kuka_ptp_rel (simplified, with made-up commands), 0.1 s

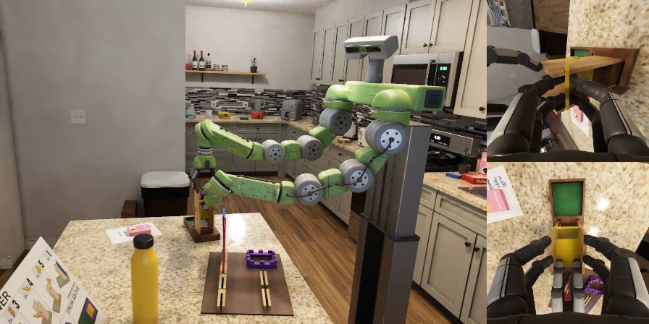R joints -2 44 28 43 60 -150 -127, 666 -183 1130, 2 -3 -100, -99 -17 -1, 49, tips 18 -33 147, 18 32 146, -18 33 146, -18 -33 146. L joints -12 31 27 40 79 -92 -44, 659 -126 1091, 13 -82 -56, -7 56 -83, 3, tips 19 8 147, 18 -11 147, -18 -10 147, -18 9 147. Torso joints 840. Base. Camera 811 1318 1620, -20 -95 -24, -98 19 4

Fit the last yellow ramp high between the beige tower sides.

R: PTP_REL {A1 -0.02, A2 -0.10, A3 0.13, A4 0.02, A5 0.06, A6 -0.09, A7 0.09}
R: GRIP(49.1)
L: PTP_REL {A1 0.01, A2 -0.10, A3 0.08, A4 0.09, A5 0.02, A6 -0.05, A7 0.05}
L: GRIP(4.6)
L: SET_thumb({thumb_x 0.0, thumb_y 2.0, thumb_z -0.8})
L: SET_index({index_x 0.0, index_y -1.8, index_z 0.0})
L: SET_middle({middle_x 0.0, middle_y -1.7, middle_z 0.0})
L: SET_ring({ring_x 0.0, ring_y 1.7, ring_z 0.1})
